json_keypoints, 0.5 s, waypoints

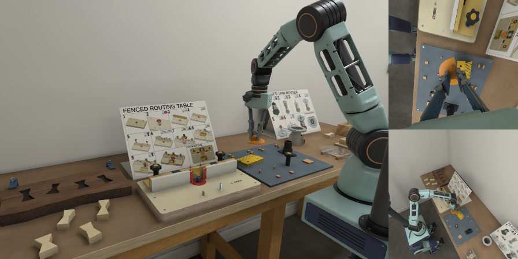R 477 -5 152, 1 -1 -100, 89 46 1, 19. Base. Camera -291 760 474, 82 -50 -28, -51 -86 2
{"arm": {"points": [475.8, -4.7, 271.7, 459.7, -14.3, 151.6, 494.2, 3.4, 151.8]}, "base": [0.0, 0.0, 0.000]}

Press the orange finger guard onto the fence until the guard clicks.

{"arm": {"points": [461.0, 195.0, 271.2, 451.5, 193.6, 151.1, 471.2, 196.7, 151.2]}, "base": [0.0, 0.2, 0.000]}
